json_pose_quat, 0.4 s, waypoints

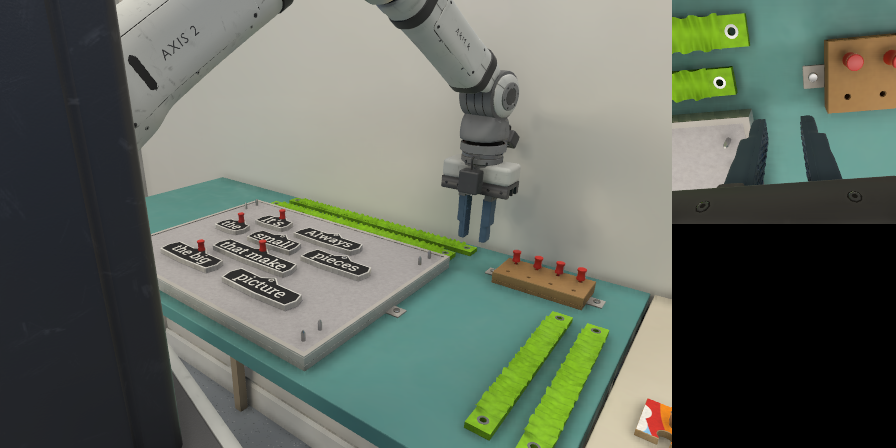R 86 -648 876, 0 0 -100, -97 -24 0, 26. Base. Camera -386 -16 1183, 75 -55 -36, -59 -81 0
{"arm": {"position": [0.086, -0.648, 0.876], "rotation": [0.001, -0.786, 0.618, -0.001], "gripper": 0.026}, "base": [0.000, 0.000, 0.000]}

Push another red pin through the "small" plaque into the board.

{"arm": {"position": [0.036, -0.703, 0.868], "rotation": [-0.002, -0.786, 0.618, -0.002]}, "base": [0.000, 0.000, 0.001]}
